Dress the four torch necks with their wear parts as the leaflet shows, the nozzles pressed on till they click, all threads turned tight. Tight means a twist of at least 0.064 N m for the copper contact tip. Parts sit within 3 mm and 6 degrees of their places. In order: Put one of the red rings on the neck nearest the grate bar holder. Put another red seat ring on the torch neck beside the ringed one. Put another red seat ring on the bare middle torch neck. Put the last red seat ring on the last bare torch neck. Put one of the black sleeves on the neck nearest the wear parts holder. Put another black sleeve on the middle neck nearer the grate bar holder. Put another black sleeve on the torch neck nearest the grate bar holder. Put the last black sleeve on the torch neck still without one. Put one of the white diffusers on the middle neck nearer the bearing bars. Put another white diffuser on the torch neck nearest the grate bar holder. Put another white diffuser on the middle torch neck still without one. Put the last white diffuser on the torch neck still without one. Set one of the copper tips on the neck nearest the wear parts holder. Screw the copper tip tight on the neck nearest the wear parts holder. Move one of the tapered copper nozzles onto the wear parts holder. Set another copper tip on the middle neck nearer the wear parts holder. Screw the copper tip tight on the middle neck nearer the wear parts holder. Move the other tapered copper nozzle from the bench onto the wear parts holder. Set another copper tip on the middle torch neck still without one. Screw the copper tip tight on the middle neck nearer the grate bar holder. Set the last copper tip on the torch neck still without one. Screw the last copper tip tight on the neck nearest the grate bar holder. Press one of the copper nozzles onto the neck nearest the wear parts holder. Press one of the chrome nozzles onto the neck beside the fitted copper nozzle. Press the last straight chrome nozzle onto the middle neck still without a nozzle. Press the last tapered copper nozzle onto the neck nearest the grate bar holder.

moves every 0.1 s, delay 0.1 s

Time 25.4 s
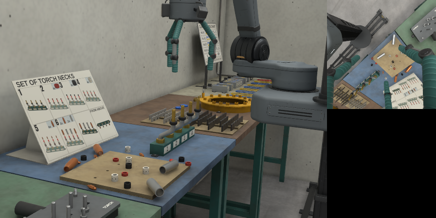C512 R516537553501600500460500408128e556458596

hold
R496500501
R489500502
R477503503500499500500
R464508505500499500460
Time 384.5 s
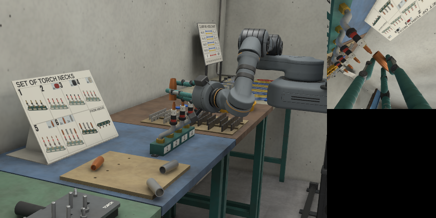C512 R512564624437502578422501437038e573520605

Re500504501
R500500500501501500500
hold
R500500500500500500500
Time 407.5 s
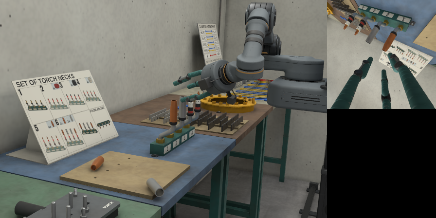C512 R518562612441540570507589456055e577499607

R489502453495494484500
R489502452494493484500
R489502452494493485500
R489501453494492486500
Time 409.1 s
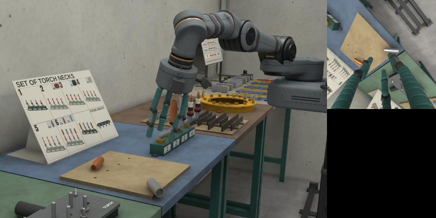C512 R501581535481597517588525459055e553513569

R497546494490490491500e482529520
R498541498491491492500
R500533498492493493500
R500523499494495495500e490509514
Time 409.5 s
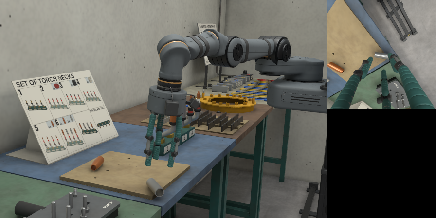C512 R500599533492600501595508471055e546525575

R500514500496494498500
R500507501499480500500
R500503501501465500500
R500501500502458501500
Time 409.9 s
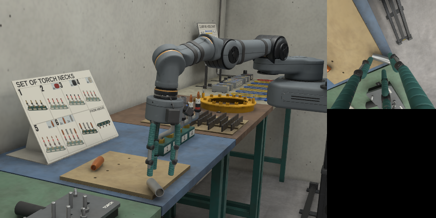C512 R501604533495600496600505494055e544527579

R500500499503457502500
R500500500503456502500
R500500501502456501500
R500500500502456501500
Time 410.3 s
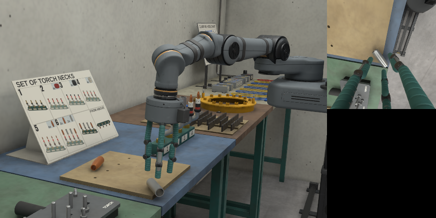C512 R501605533495600496582506556055e544524578

R500500500503457502500
R500500500503456502500e501501499
R500500500502459501500
R500500500501475501500
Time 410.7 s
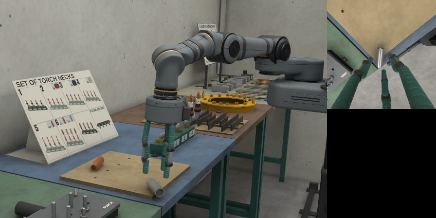C512 R501605533495600496530505595055e544523578

hold
R500500500500499500500
hold
hold
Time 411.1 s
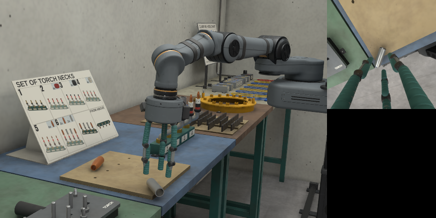C512 R500604533495600496516505599055e544522578

hold
R500507501
R500515500501500500500
R500522500
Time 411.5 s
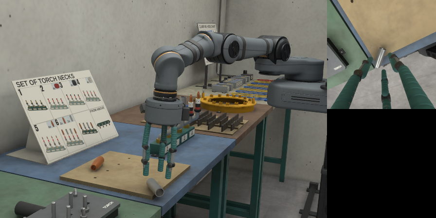C512 R500607533496600496516505599055e544523578

R500524499
R499519500
R498511500
R499505499
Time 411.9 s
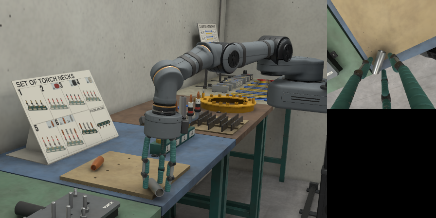C512 R500615533496600497516504599055e544530577

hold
hold
hold
R500500500500500500460
R500500500500500500460
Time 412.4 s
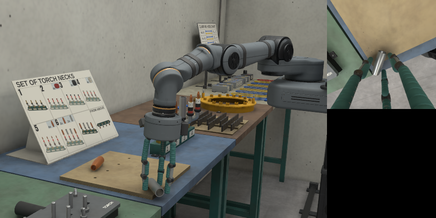C512 R500616533496600497516504599055e544531576

R500500500500500500460
R500500500500500500460
R500500500500500500460
R500500500500500500490
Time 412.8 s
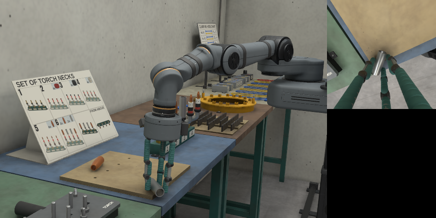C512 R500616533496600497516504599040e544531576

R500500500500500500490
R500500500500500500490
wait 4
R500495500
R501490500
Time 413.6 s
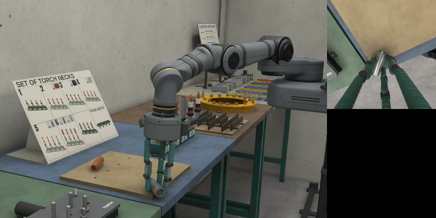C512 R500616533496600497516504599039e544531576

R501484501
R501481501
R501483501
R501490500500503500500
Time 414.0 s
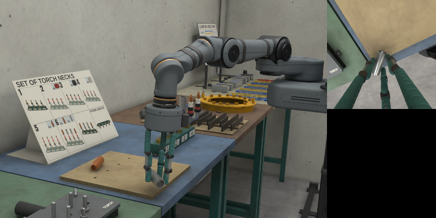C512 R500609533495600497516504599039e544526577

R501496500499521499500
R500498500498540499500e500505502
R499499500497549499500
R500500500497550498500
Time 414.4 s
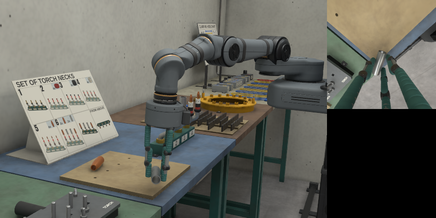C512 R501607533495600497554505584039e544525578

R500500500497550498500
R501500500497550498500
R500500500497550499500
R499500501497550499500
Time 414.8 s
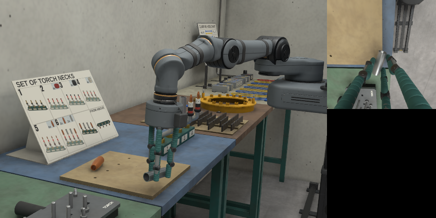C512 R501607533495600497597505523039e544526578

R500499500497550498500
R500498500498547498500
R501493502500530500500
R501485504503513503500e503498498
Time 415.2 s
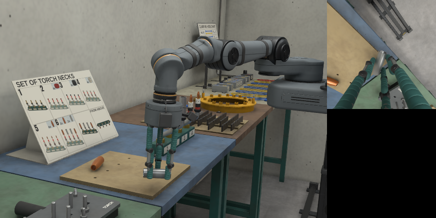C512 R500607533496600497589503454039e544528578

R501471509507508504500e507490493
R502460513510509505500
R503454515512510507500
R504452519513510508500
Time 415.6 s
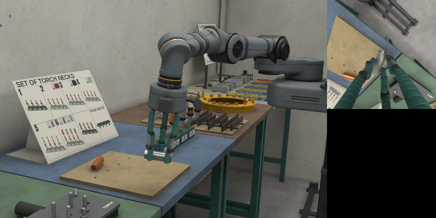C512 R501593537489599509581514443039e546522576

R505452524513511508500
R506455529513511509500
R507460535513511509500
R509464540513510510500
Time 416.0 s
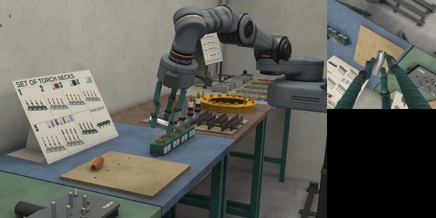C512 R503574547479594529568535435039e552508573

R510471545513510510500
R511478549512510510500
R511486551512510510500
R512491552512510511500e510488522
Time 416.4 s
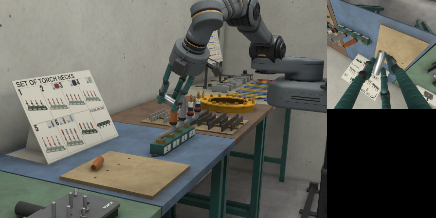C512 R507562567471583548551555434039e558495581

R513494552511509512500e509494520
R513496552511509512500
R513497552511509512500
R513498552510509512500
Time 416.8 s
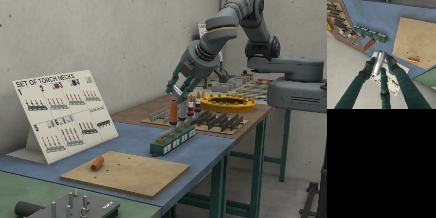C512 R513560589465568564530573439039e563491591

R512497551510508513500
R512497552510507513500
R513497551510507513500
R513497551510506514500
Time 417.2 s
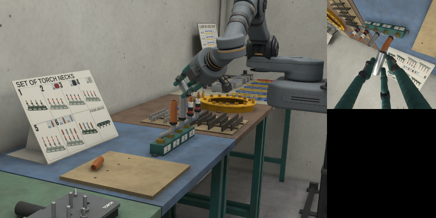C512 R519559611460550577507585448039e567489599

R513497551510506514500
R513497551510505514500
R512497552510505515500
R512498551509504515500
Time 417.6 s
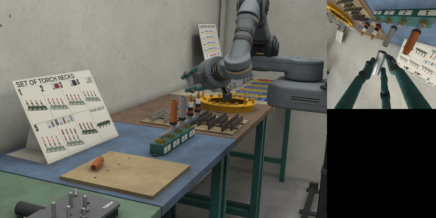C512 R525558633457529586484591461039e570490605

R508503550509504515500
R503508547509503514500
R498511538507502512500
R495512528505501509500
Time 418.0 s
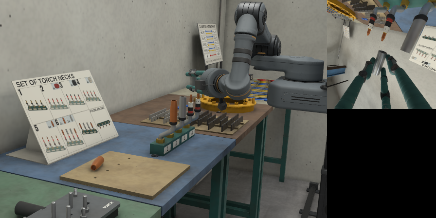C512 R528559654457506590462589476039e569499608

R495510518503501506500
R496507510502501503500e495514506
R498503504501500501500
R500500502
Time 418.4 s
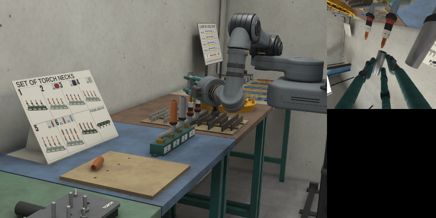C512 R526563661458499591454587480039e565508610

hold
hold
hold
hold
R502504500
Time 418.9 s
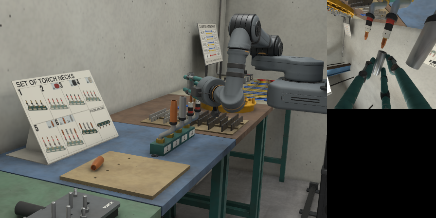C512 R526563661458499591454587480039e565508611

R503509501
R503516501
R502520501
R501518500
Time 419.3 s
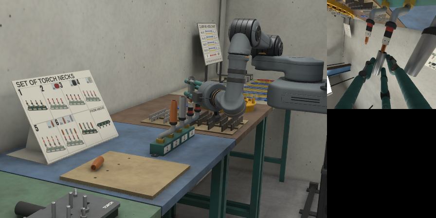C512 R527568662458498591454587481039e565512610

R500514500
R500511500
R500508501
hold
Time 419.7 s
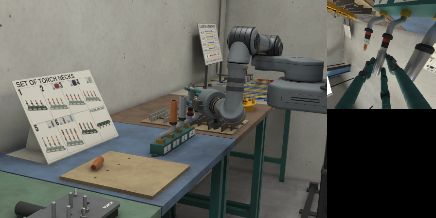C512 R527574662458498591454587481039e565518608

hold
hold
R501506500
R500512500
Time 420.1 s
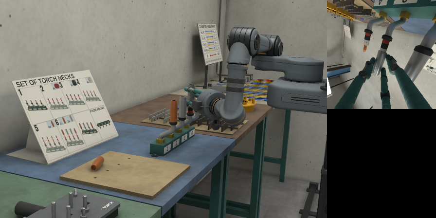C512 R527575662458499591454587480039e565519608

R500515499
R500516500
R500515500
R500515500
